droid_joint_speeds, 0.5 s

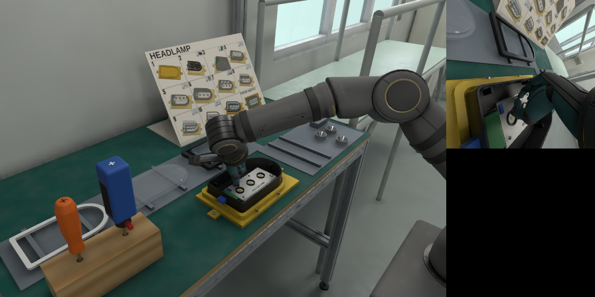R joints -6 47 36 73 -62 87 106, 535 136 21, -15 -9 -99, 53 -85 0, 0, tips 15 29 90, 16 46 91, 6 38 54. Torso joints 419. Base. Camera 114 643 507, 59 -63 -51, -73 -69 1

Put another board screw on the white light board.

[0.00, -0.01, 0.00, 0.01, 0.00, 0.00, 0.00, 0.94, -0.002, -0.015, 0.004, -0.003, 0.018, 0.004, 0.000, 0.000, 0.004, 0.000, 0.000, 0.000, 0.000]
